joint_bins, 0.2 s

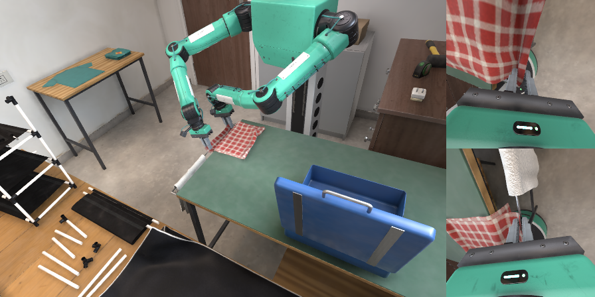R joints 70 37 -103 91 -92 53 -142, 563 -139 733, -7 31 -95, 20 -93 -32, 8. L joints 59 -17 -105 73 69 -95 109, 360 -182 725, -8 31 -95, 20 -93 -32, 15. Torso joints 652. Base. Camera 1196 707 1610, -50 -58 -65, -69 72 -11

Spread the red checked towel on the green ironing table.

120 121 127 118 126 123 126 1 121 131 124 122 125 135 120 58 128 128 128 128
